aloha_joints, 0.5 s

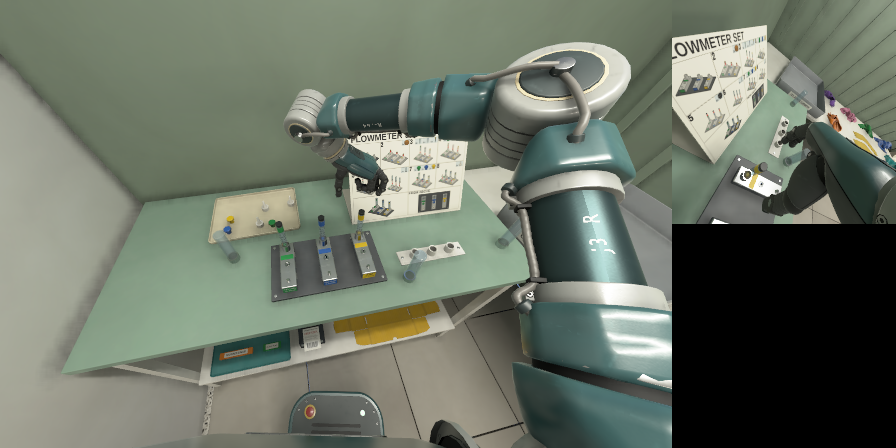R joints 110 12 -113 84 -88 107 -33, 560 -46 1094, 0 -1 -100, 14 -99 1, 83, tips 15 0 125, 24 96 126, 6 99 125, -10 40 66, -21 39 59. Torso joints 759. Base. Camera 132 1 1476, 64 1 -77, 2 -100 0
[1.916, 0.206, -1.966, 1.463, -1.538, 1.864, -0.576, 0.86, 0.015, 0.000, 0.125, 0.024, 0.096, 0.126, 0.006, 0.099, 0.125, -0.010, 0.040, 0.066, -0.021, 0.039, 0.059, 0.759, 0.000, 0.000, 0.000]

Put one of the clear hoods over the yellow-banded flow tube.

[2.072, 0.478, -2.090, 1.680, -1.619, 1.729, -0.813, 0.48, 0.015, 0.017, 0.124, 0.024, 0.076, 0.126, 0.006, 0.077, 0.125, -0.010, 0.040, 0.066, -0.021, 0.039, 0.059, 0.759, 0.000, 0.000, 0.000]
